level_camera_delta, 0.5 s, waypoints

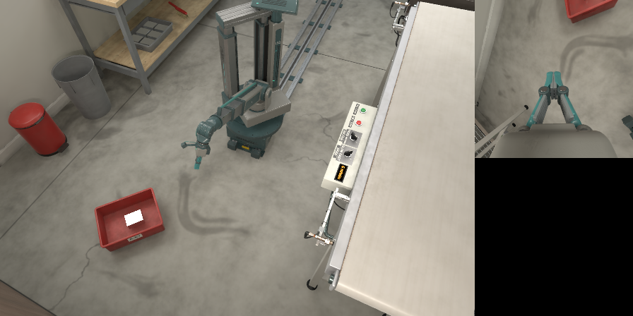R -282 1423 943, -30 87 -39, -21 34 92, 0. Base. Camera 2002, -4 82 57, 100 4 0

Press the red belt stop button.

R649400507495496488501 B500500500
